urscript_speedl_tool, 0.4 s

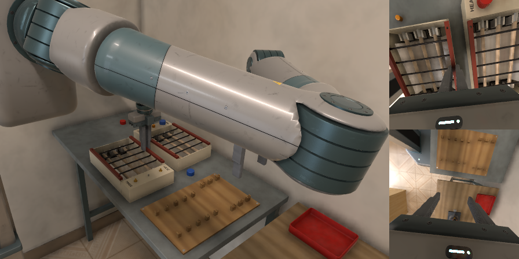R 165 425 648, 0 100 0, 76 0 65, 88. L -175 658 1113, 0 100 0, 76 0 65, 11. Base. Camera 725, 2 45 89, 100 -5 0

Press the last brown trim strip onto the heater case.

speedl(in_tool([-0.001, -0.001, 0.000, 0.00, 0.00, 0.00]), a=5) # right
rq_move(79) # right
speedl(in_tool([0.000, -0.002, 0.019, 0.00, 0.00, 0.00]), a=5) # left
rq_move(255) # left
set_base([0.000, 0.000, 0.000])
